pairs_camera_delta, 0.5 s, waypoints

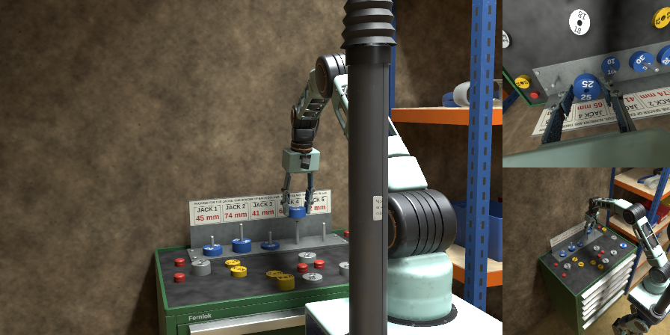R 138 121 1420, -4 95 31, -95 6 -31, 57. Base. Camera 440, -3 -99 -13

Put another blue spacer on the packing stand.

position x=+3 y=+3 z=+6 rotation rx=+0.6 ry=+0.0 rz=+0.0 grip=-11 | base forward=+0 left=+0 turn_left=+0.0
